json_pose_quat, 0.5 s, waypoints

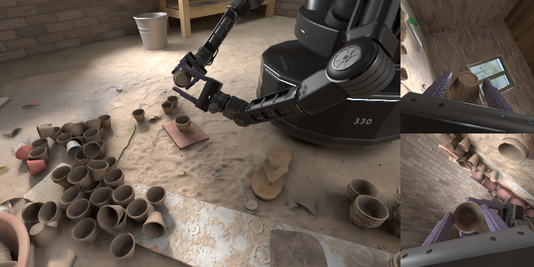R 597 159 225, 20 98 0, -65 13 -75, 65. L 591 194 239, 89 -32 33, -43 -34 84, 70. Camera 395 876 554, 15 -76 -63, -99 -16 -5
{"right": {"position": [0.597, 0.159, 0.225], "rotation": [0.682, -0.634, 0.316, 0.184], "gripper": 0.065}, "left": {"position": [0.591, 0.194, 0.239], "rotation": [0.535, 0.540, 0.212, 0.614], "gripper": 0.070}}

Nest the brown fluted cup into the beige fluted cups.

{"right": {"position": [0.598, 0.147, 0.218], "rotation": [0.647, -0.704, 0.256, 0.144], "gripper": 0.063}, "left": {"position": [0.563, 0.229, 0.231], "rotation": [0.535, 0.540, 0.211, 0.614], "gripper": 0.075}}
